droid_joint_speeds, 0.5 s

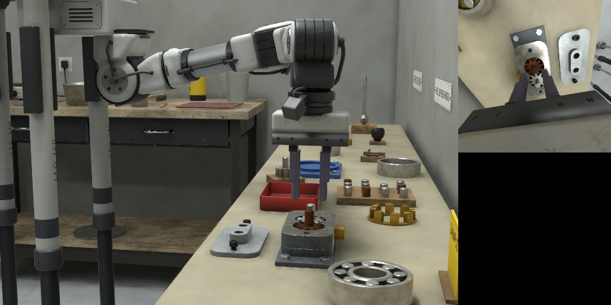R joints 6 102 93 76 77 89 9, 675 -420 953, 0 0 -100, -100 0 0, 30. Torso joints 619. Base. Camera 738 -1409 1167, -18 97 -16, 98 18 0

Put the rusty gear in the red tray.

[0.00, -0.08, 0.06, 0.02, 0.07, -0.09, -0.01, 0.73, 0.000, 0.000, 0.000, 0.000]
